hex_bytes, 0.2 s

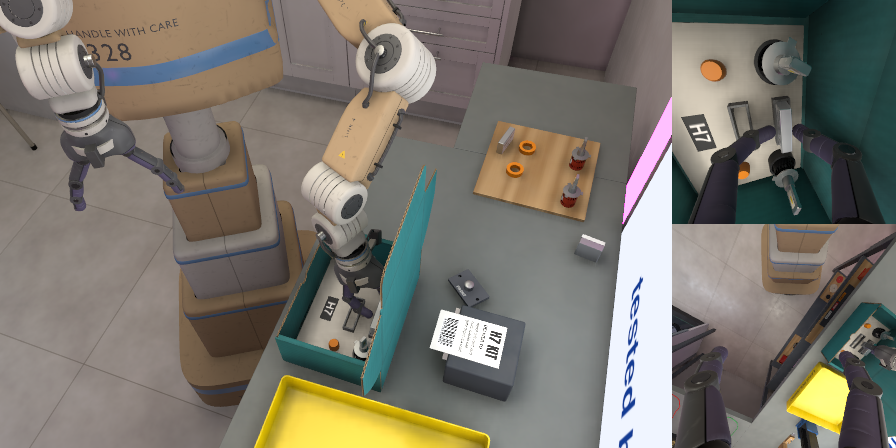R -360 647 553, 0 100 0, 99 0 17, 126, tips 0 -74 146, 0 74 147. L 4 943 495, 22 96 -18, 90 -27 -34, 18, tips 0 18 146, 0 -17 146. Base. Camera 985, -6 80 60, 100 7 0

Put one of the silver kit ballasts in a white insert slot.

8008008008008008000008008008008008008007EA824744800800800B858008A780080076D80D800800800
